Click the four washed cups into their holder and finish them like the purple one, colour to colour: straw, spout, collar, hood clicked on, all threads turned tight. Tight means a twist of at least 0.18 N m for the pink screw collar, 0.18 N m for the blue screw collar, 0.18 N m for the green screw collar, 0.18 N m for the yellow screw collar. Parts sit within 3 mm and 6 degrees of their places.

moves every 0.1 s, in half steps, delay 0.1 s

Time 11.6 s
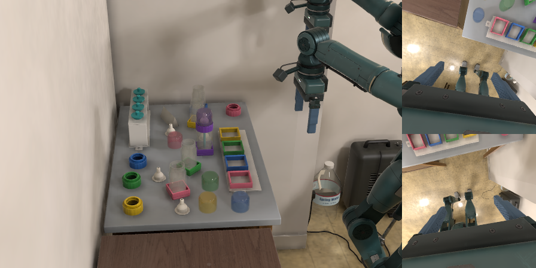C530 R590658643501600500489500599110e616616712 L569670556500600500489500599110e618628501

hold
R493498497500502500500
R481494495500506500500
R462504489500514500500
R443526482500522500500
R436548479500524500500
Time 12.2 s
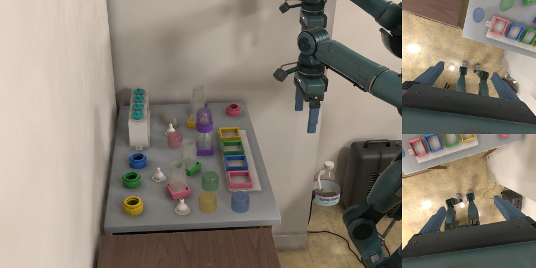C530 R583659641501600500497500600110e614615710 L569670556500600500489500599110e618628501

R441566480500522502500
R458566488500518502500e479518483
R479554495500512500500e489514494
R493534497498506500500
hold
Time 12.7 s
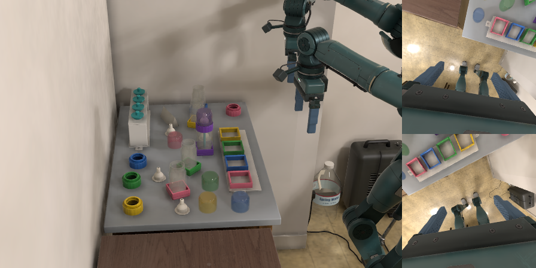C530 R572674638501600500514500599110e607620704 L569670556500600500490500599110e618628501

R500502500500500502500
hold
hold
B504501502
B514504508
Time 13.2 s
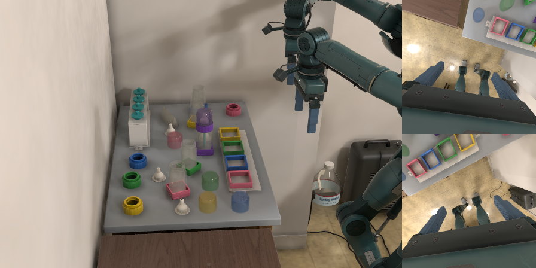C530 R572675638500600500514500599110e607621704 L569670556500600500489500599110e618628501

B528509515
B540513521
B549516526
B554518529
B556519529
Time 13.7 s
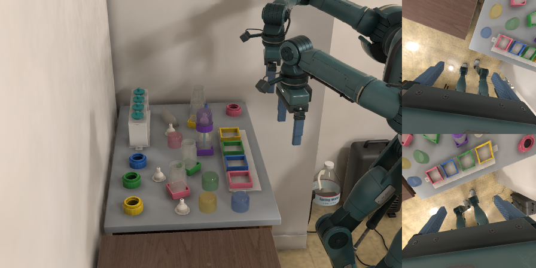C530 R551675620500600500506500600110e585621692 L554670539500600500482500598110e609628490

B553518528
B547515525
B537512520
B525508513
B511504506
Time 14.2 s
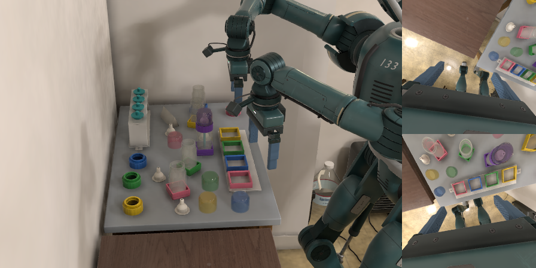C530 R526675596501600500497500600110e551620668 L536670515501600501473500596110e595628470

hold
hold
hold
hold
hold
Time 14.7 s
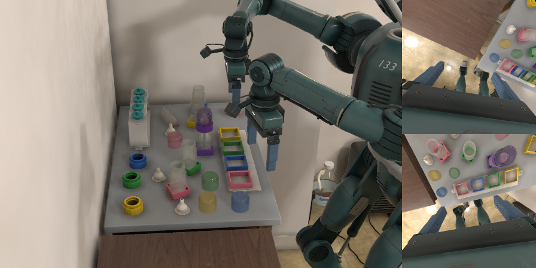C530 R525675595500600500496500600110e548621666 L535670514500600500472500596110e594628468

hold
hold
R492498506500502500500
R469494521496512502500
R439490550494526504500e509526532
R410488590492540504500e517542550
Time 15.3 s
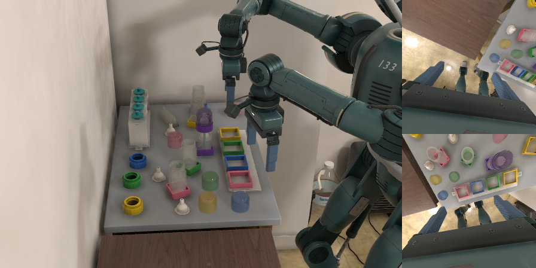C530 R520674598499600498503502600110e548621667 L535670514500600500472500596110e593628468

R394492635492552504500e528550565
R397498683496562504500e540552573
R420508720500568500500e548546571
R452516737502570496500e556540568
R486520736504568494500e558534562
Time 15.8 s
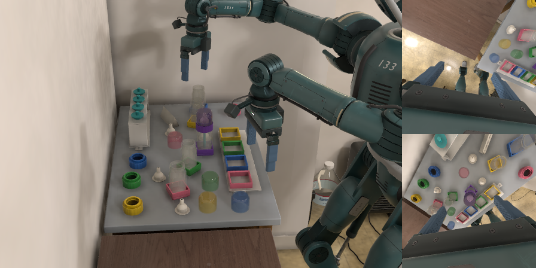C530 R495674644496600496555506583110e557634684 L535670514500600500472500596110e593628468

R515520704504558492500e553528549
R526516657504544494500
R523510599504528496500
R511502540
R502500506
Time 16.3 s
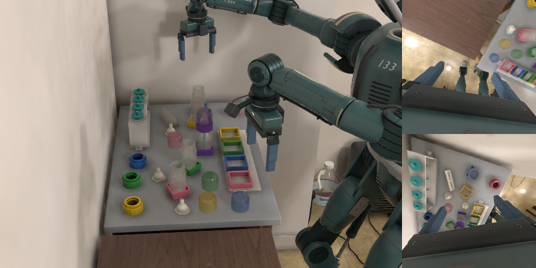C530 R498678687500600499585500553110e570640697 L535670514500600500472500596110e593628468

R500500498502500500500
hold
R500500500500500500460
R500508510
R501520522
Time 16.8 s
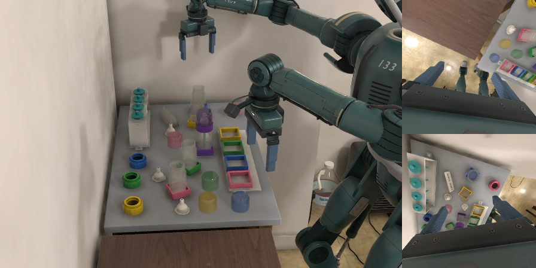C530 R498678687500600500585500553100e570640697 L535670514500600500472500596110e593628468

R501552536
R501586546500500498500
R501608546
R501612536
R501596522502500502500
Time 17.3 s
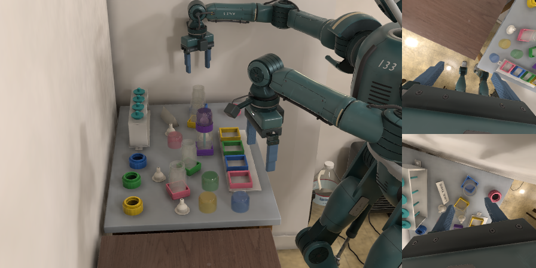C530 R499702699502600500585499553070e573645699 L535670514500600500472500596110e593628468

R500570510
R500536504
R500512500
hold
hold
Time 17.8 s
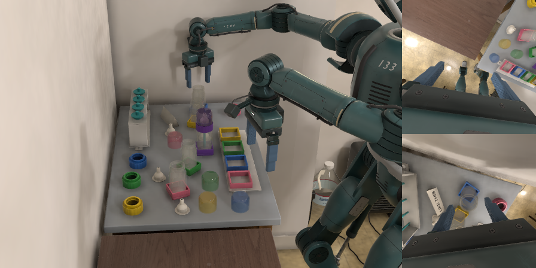C530 R499712700501600500585499553070e573647698 L535670514500600500472500596110e593628468

R500512498
R500528496
R500550496
R500566498
R500562500
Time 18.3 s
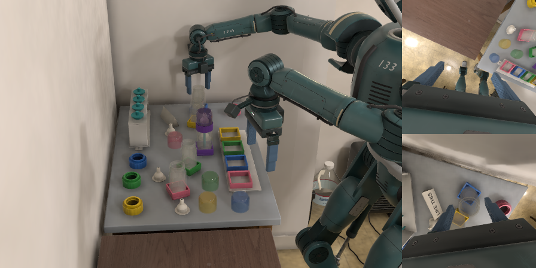C530 R499720699501600500585499553070e572649698 L535670514500600500472500596110e593628468

R500548500
R500526500
hold
R500500500
hold
R500500500500500500474
hold
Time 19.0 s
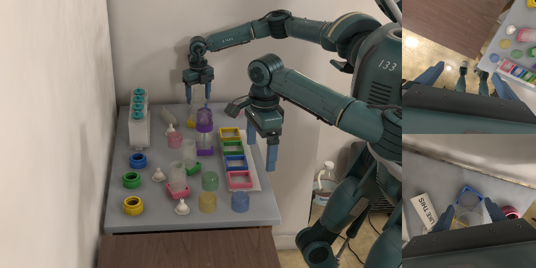C530 R499728699501600500585499553070e570652696 L535670514500600500472500596110e593628468

hold
hold
hold
hold
R500496500
R504482496500498500490
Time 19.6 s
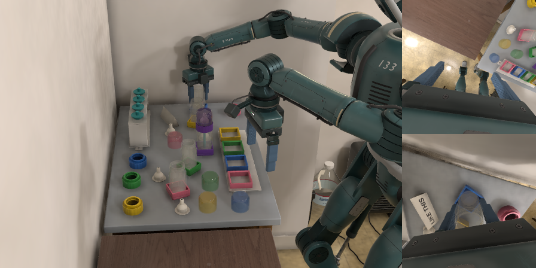C530 R499728699501600500585499553050e570652696 L535670514500600500472500596110e593628468

R512464490
R537462471500496500500
R561470446498492500500
R576482428498490500500
R580488416500490498500
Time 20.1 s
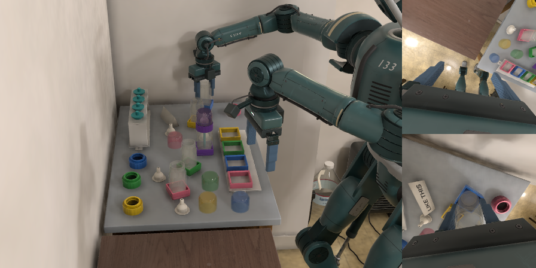C530 R507721693500600500583499556050e579648702 L535670514500600500472500596110e593628468

R575492406500490498500
R569492400498490500500
R559492394498490500500
R551492389498488498500
R539492385500488498500
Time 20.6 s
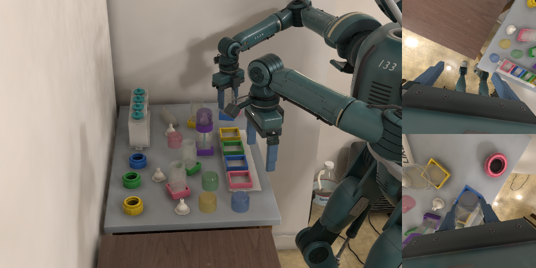C530 R527718667500600500577500564050e588645706 L535670514500600500472500596110e593628468

R527490383500488500500e447514479
R517490380498488500500e431516464
R505490378498490500500e419514454
R497492378500490498500
R489492380500490500500
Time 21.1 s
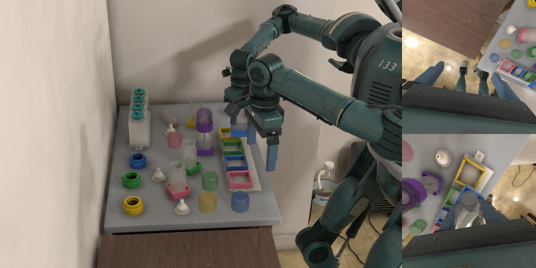C530 R534715635501600500569499572050e572649698 L535670514500600500472500596110e593628468

R481502389498490500500
R479512401498490500500
R484526434
R491534468500496502500
R496524490
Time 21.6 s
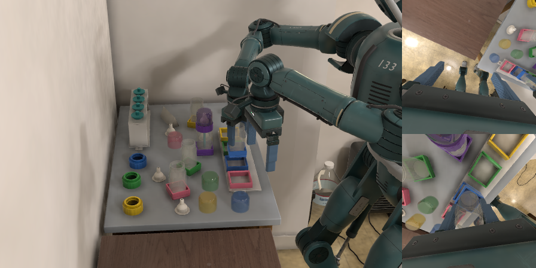C530 R529719606501600500563499578050e551655676 L535670514500600500472500596110e593628468

hold
hold
hold
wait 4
R502502500
R504506500500502500500
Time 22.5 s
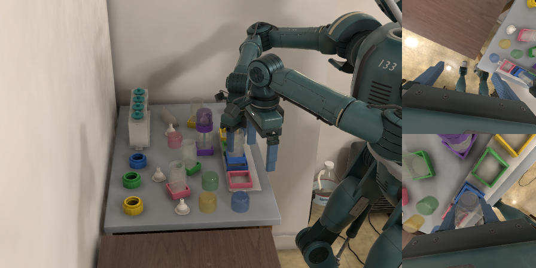C530 R529721606501600500562499578050e551656676 L535670514500600500472500596110e593628468

R504512500
R502518500
R500522500
R500522500
R500520500
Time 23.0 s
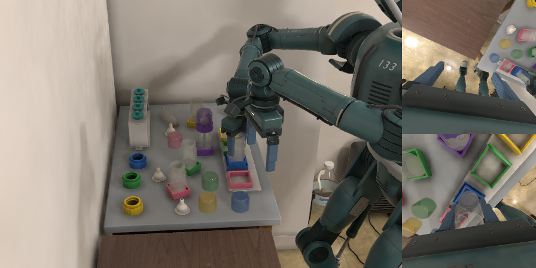C530 R530725606501600500563499578050e551657676 L535670514500600500472500596110e593628468

R500520502
R502524504
R502532504
hold
hold
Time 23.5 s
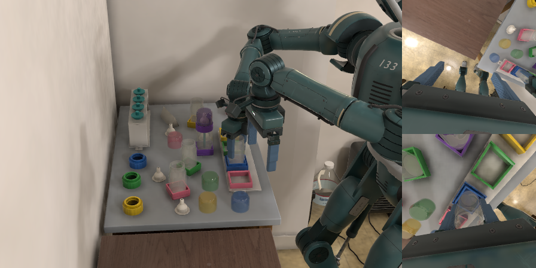C530 R530727605500600500563500578050e551658676 L536670514500600500472500596110e593628468

R502518504
R500508504
R500504502
hold
hold
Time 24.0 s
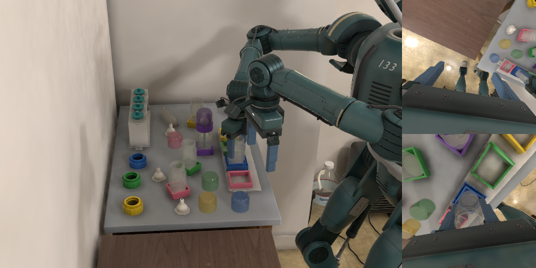C530 R530727605500600500563500578050e551658676 L535670514500600500472500596110e593628468

hold
R500504502500500500520
R500502502
R500500502
R500494500
R500476500
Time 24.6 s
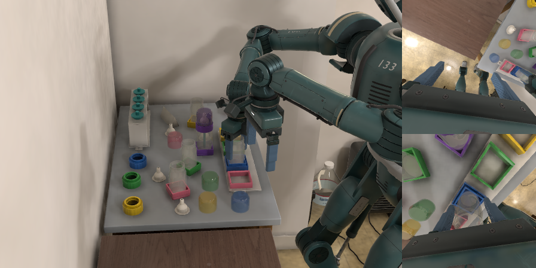C530 R530727606501600500563500578070e552658676 L535670514500600500472500596110e593628468

R500454500
R500426500
R498408498e496458506
R484416486
R463434471500500498500
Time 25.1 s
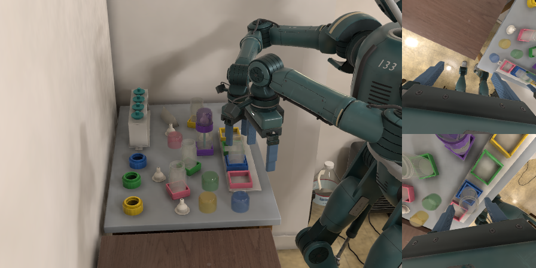C530 R529709605500600500563500578070e550650676 L535670514500600500472500596110e593628468

R437460450
R418482436
R410496432
R408502430
R408506430
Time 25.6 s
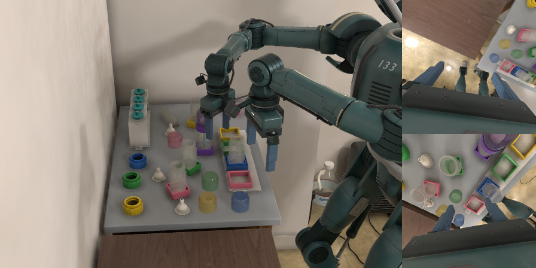C530 R511701592501600500563499578070e542649660 L535670514500600500472500596110e593628468

R408510430
R416518436
R423526444
R449536463
R472542481
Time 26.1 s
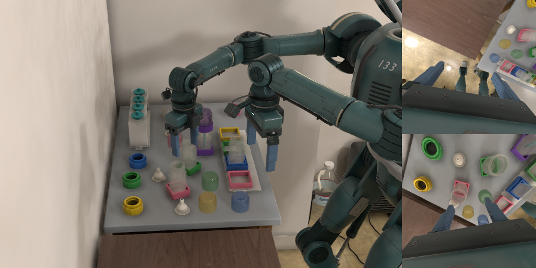C530 R487706572502600500563499578070e537649625 L535670514500600500472500596110e593628468

R488530496
hold
R498502500
hold
hold
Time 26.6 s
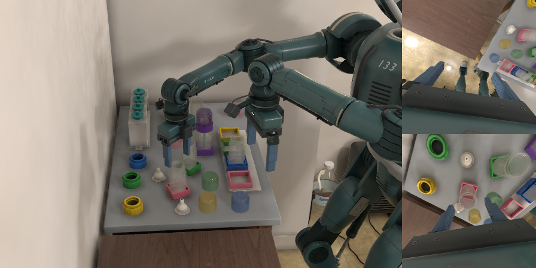C530 R484711571501600500563500578070e538651623 L535670514500600500472500596110e593628468

hold
hold
R498516500
R496536498
R498556498
R500568500
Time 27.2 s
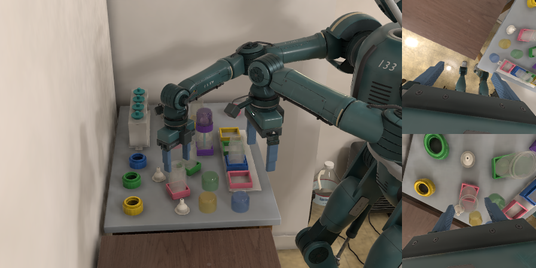C530 R484716571501600500563500578070e538653622 L535670514500600500472500596110e593628468

R500562500
R500548500
R500526500
R500508500
hold
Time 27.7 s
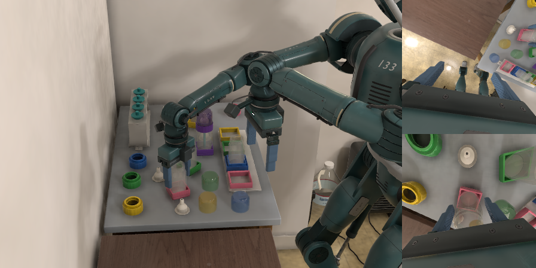C530 R484728571501600500563500578070e540660618 L535670514500600500472500596110e593628468

hold
R500500500500500500474
hold
hold
hold
hold
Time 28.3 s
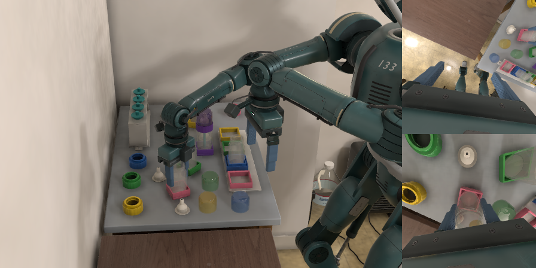C530 R484728571501600500563500578051e540660618 L535670514500600500472500596110e593628468

hold
R502488500
R504464500500502500490
R518444504500506500500
R542436511500510500500
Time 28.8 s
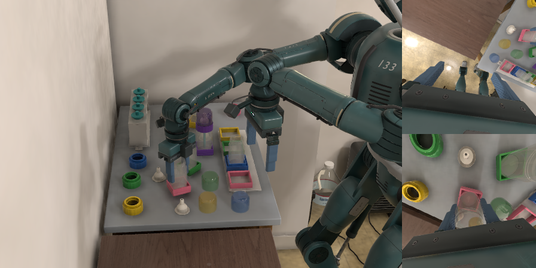C530 R486721571500600500565500576051e538656623 L535670514500600500472500596110e593628468

R566444518500516498500
R589464524500520498500
R607482527500520498500
R615494529500522498500
R615504529500522498500
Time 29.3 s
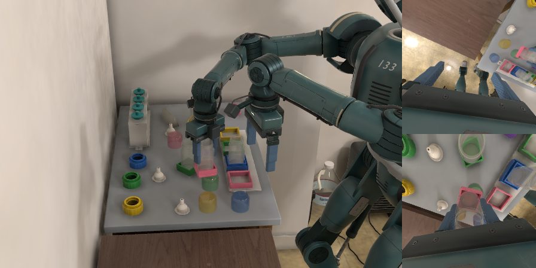C530 R508712577500600500575500566051e538654643 L535670514500600500472500596110e593628468

R609514527500522498500
R593524522500520498500
R558538514500512498500
R528540507500506498500
R510522502
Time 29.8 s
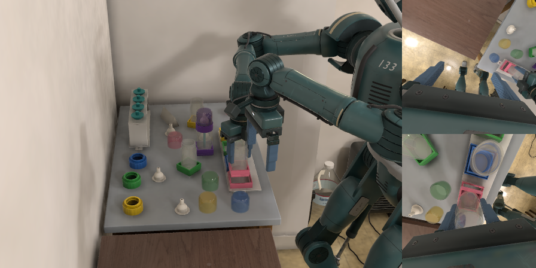C530 R531719583501600500585499552051e542658657 L535670514500600500472500596110e593628468

R502506500500502500500
hold
hold
hold
R500504502
R500510502
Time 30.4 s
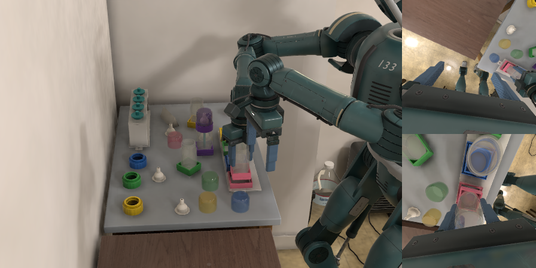C530 R531720583501600500586499551051e542659657 L535670514500600500472500596110e593628468

R498516502
R498520500
R500520500
R500520500
R500520500
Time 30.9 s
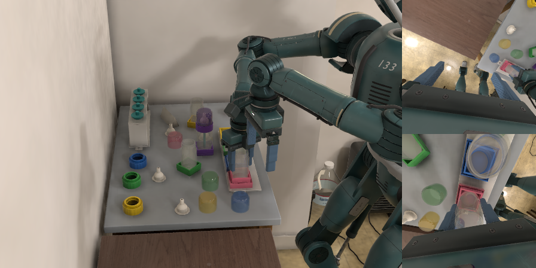C530 R531726584501600500586499551051e543661657 L535670514500600500472500596110e593628468

R502522502
R502524504
R502530504
R504530506
hold
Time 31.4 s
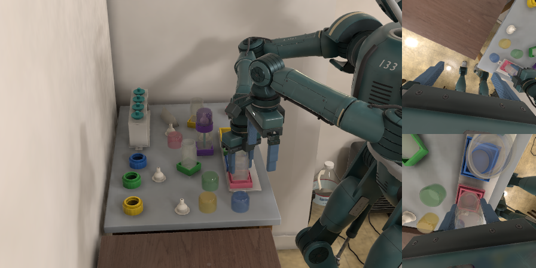C530 R531727583501600500586500551051e543662657 L536670514500600500472500596110e593628468

R502518504
R502508502
R500504502
hold
hold
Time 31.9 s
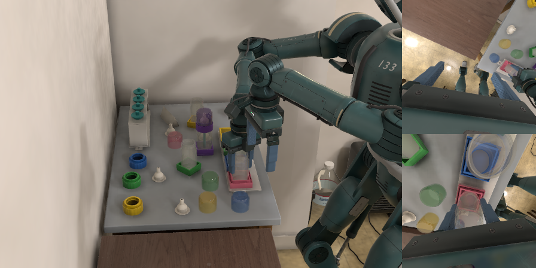C530 R531727583501600500586500551051e543662657 L535670514500600500472500596110e593628468

hold
R500504502500500500519
R500502502
hold
R500494500
R500476500
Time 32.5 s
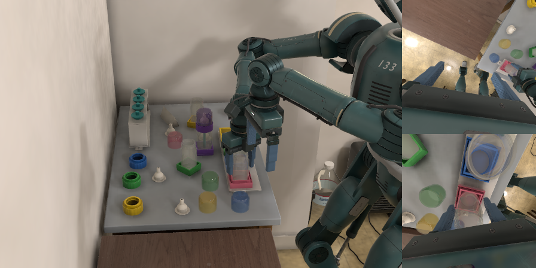C530 R531727584501600500586499551070e543662657 L535670514500600500472500596110e593628468

R500454500e496474506
R500428500e494460508
R498410502
R482414510
R459434519
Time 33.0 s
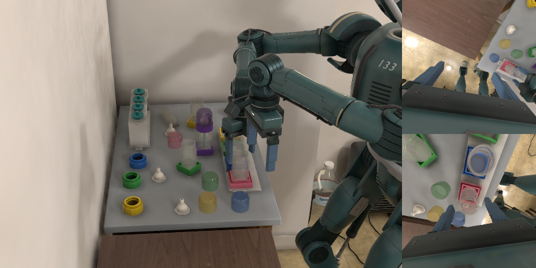C530 R531712584500600499586500551070e542654658 L535670514500600500472500596110e593628468

R431462534
R409484544
R397496549
R397504549
R405516545
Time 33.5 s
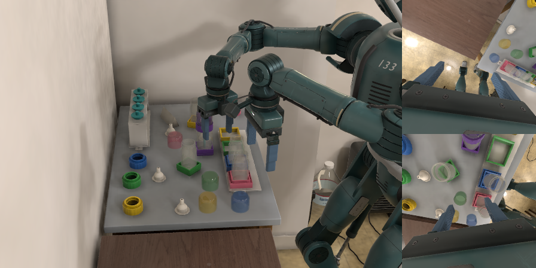C530 R511702593501600500586499551070e542649661 L535670514500600500472500596110e593628468

R417528540
R445538527
R472540513
R490528504
R498510500
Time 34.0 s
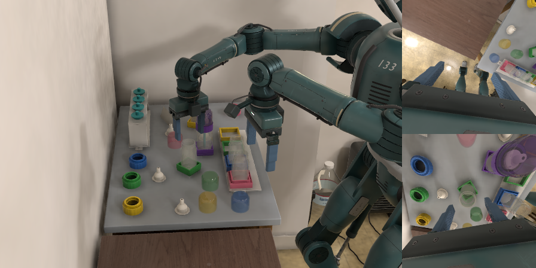C530 R492709602501600499586499552070e541652658 L535670514500600500472500596110e593628468

R502502500500500500500
hold
R500502500
R498516498
R498536498
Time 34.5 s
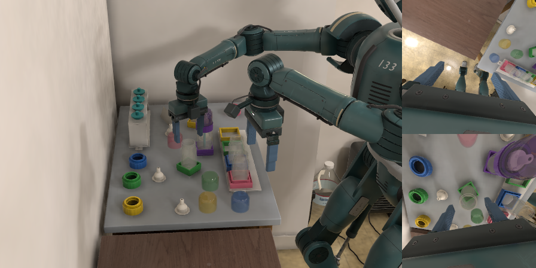C530 R492711602501600499586500551070e541652658 L535670514500600500472500596110e593628468

R500556498
R500566498
R500564500
R498548500
R500524500
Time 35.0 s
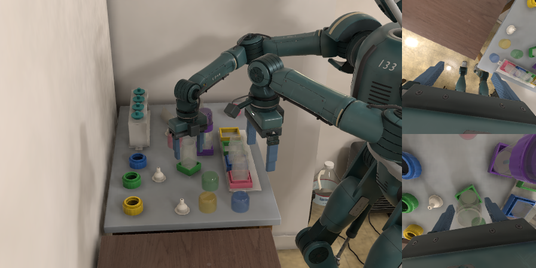C530 R492728602501600499586499551070e542659655 L535670514500600500472500596110e593628468

R502508500
R500500500
hold
R500500500500500500474
hold
hold
